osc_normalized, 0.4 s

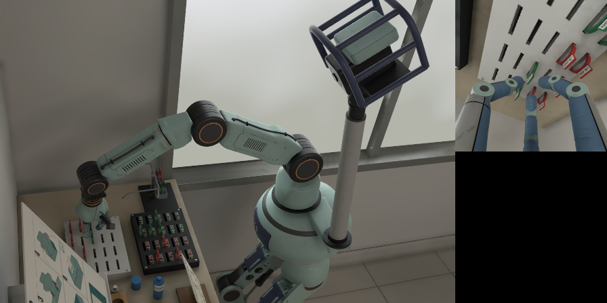R 620 -26 85, 1 -22 -98, 100 0 1, 27, tips 0 -21 147, 18 10 146, -18 11 147. Base. Camera 751 1260 1383, -31 -74 -60, -95 30 12

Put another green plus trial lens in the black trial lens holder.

[0.001, 0.000, -0.090, -0.014, 0.014, 0.000, 0.80, 0.000, 0.053, 0.001, -0.030, -0.016, 0.001, 0.034, -0.023, 0.003, 0.000, 0.000, 0.000]
